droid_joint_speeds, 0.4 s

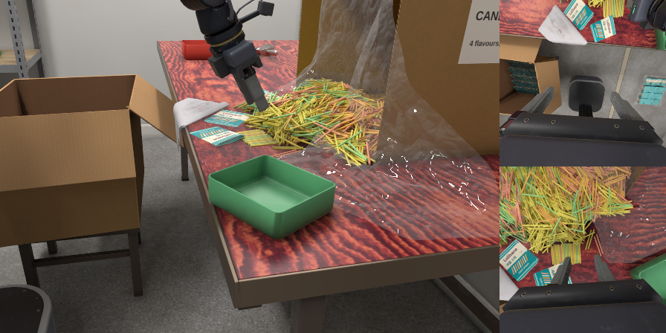R joints -15 70 -10 57 -23 32 16, 721 -73 99, 45 5 -89, 16 -99 3, 44. L joints -23 31 0 84 -19 74 30, 482 88 313, 0 0 -100, 0 -100 0, 110. Torso joints 516. Camera 510 -852 327, 23 88 -41, 97 -24 3

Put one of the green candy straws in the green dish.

[-0.01, 0.19, -0.05, -0.12, -0.03, -0.16, 0.05, 0.60, 0.00, 0.00, 0.00, 0.00, 0.00, 0.00, 0.00, 0.00, 0.000]
